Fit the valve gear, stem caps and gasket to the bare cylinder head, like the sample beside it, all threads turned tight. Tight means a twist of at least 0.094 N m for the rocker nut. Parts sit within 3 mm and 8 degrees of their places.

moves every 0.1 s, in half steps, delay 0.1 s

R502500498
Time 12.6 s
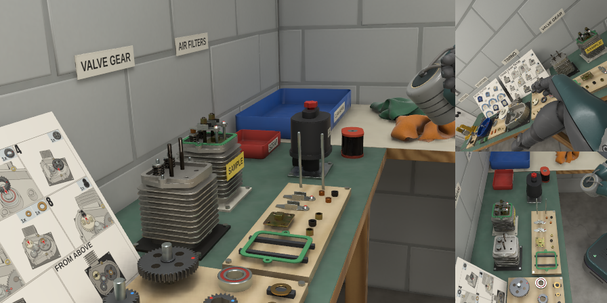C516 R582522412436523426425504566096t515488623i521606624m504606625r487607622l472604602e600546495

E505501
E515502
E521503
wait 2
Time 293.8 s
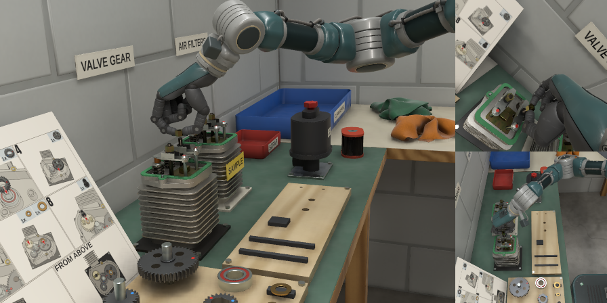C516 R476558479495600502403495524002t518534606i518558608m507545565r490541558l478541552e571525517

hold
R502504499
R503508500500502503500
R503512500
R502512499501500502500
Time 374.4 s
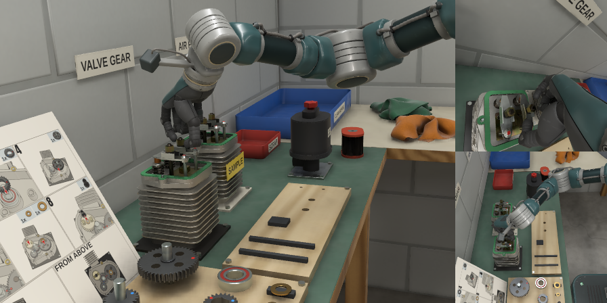C516 R477562479499600501448499585026t516519607i517576607m506543574r490540566l478540559e558530503

R505464497503490498500l500499501
R514458495506478498500
R522458497508468497500
R528460498508464497500
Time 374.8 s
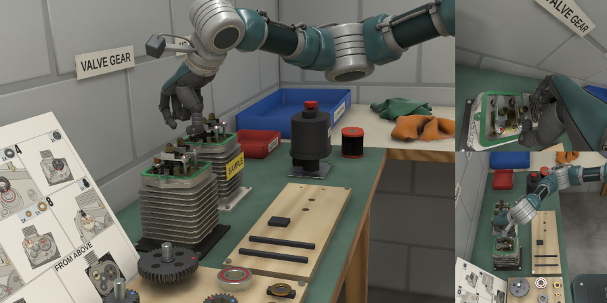C516 R478555478500600504439497579026t516519607i517576607m506543574r490540566l478539560e558527505

R532464497507464495500
R538468495507464495500
R544472493509464496500e536482538
R551478496509464496500e541484537
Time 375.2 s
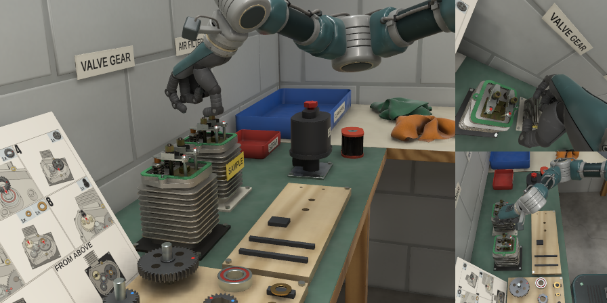C516 R485548478502600510420495560026t516519607i517576607m506543574r490540566l478539560e563523511

R555480495507464495500e546484538
R561482496507464495500
R563482495507464495500
R563484495508464494500
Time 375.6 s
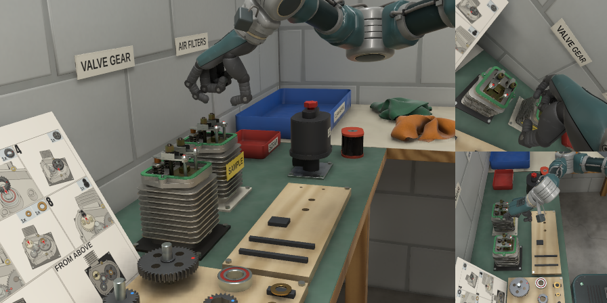C516 R497544478501599516407495537026t516519607i517576607m506543574r490540566l478539560e572520519

R563484495508464494500
R563484495509464496500
R563484495507464495500
R563484495507464495500
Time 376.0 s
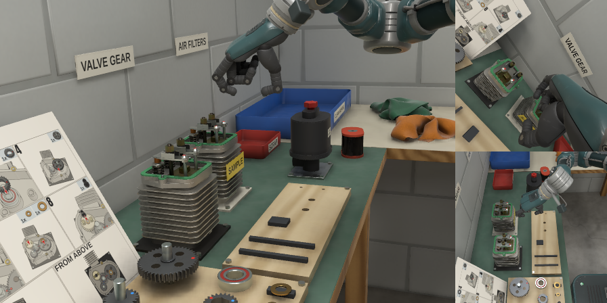C516 R510541478499597522401496512026t516519607i517576607m506543574r490540566l478539560e583517526

R558484496507466495500
R551486496507470495500
R537490496505480497500
R517494496502490499500
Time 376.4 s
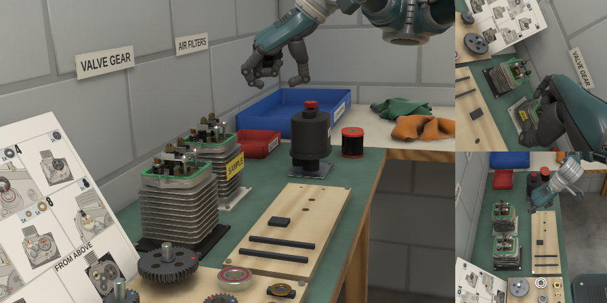C516 R521538478496596526401499489026t516519607i517576607m506543574r490540566l478539560e595514530

hold
R500500497
hold
hold
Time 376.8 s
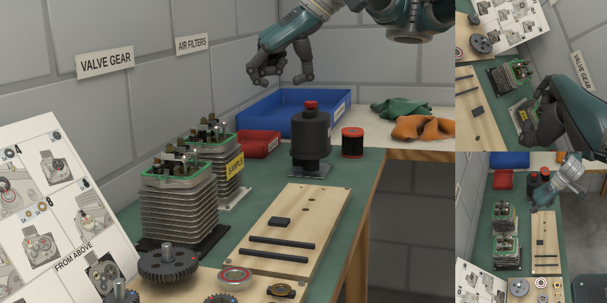C516 R522537478496596526401500486026t516519607i517576607m506543574r490540566l478539560e597513531

hold
hold
hold
hold
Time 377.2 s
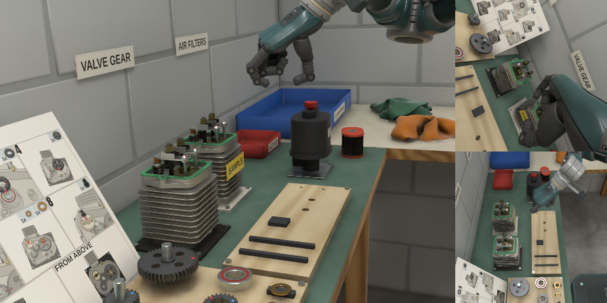C516 R522537478496596526401500486026t516519607i517576607m506543574r490540566l478539560e597513531

hold
hold
hold
hold
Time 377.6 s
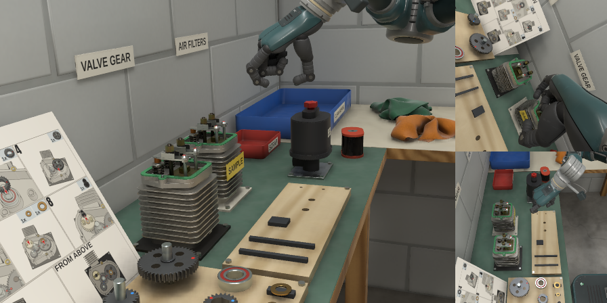C516 R522537478496596526401500486026t516519607i517576607m506543574r490540566l478539560e597513531

done
